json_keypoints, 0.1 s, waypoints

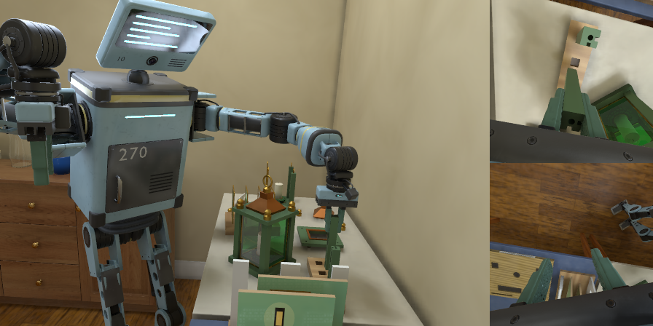R 476 -399 445, 1 0 -100, -93 36 -1, 56. L 612 313 203, 0 0 -100, -71 -71 0, 22. Base. Camera 1133 -557 622, -70 67 -24, 68 73 5
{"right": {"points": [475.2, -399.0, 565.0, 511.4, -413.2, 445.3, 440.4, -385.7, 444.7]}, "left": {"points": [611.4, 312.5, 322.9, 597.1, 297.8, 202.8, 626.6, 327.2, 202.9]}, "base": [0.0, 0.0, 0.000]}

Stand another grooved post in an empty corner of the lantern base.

{"right": {"points": [475.1, -398.3, 565.2, 511.4, -412.6, 445.5, 440.2, -385.4, 444.9]}, "left": {"points": [583.1, 370.5, 367.7, 575.7, 363.4, 247.7, 590.5, 377.8, 247.7]}}
